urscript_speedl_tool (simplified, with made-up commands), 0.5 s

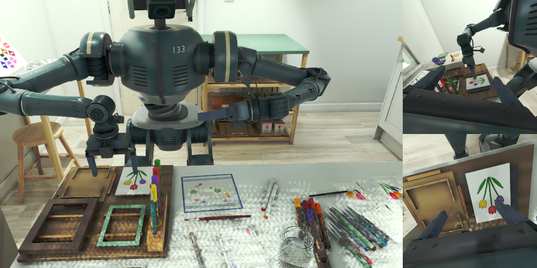R -261 537 756, 3 100 4, 100 -3 4, 110. L 4 365 772, -99 15 -4, 3 45 89, 110. Base. Camera 601, 0 48 88, 100 0 0

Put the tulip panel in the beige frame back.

right: speedl(in_tool([0.014, 0.101, 0.025, 0.07, -0.07, 0.00]), a=5)
right: rq_move(0)
left: speedl(in_tool([0.000, 0.000, 0.000, 0.00, 0.00, 0.00]), a=5)
left: rq_move(0)
set_base([0.000, 0.000, 0.000])
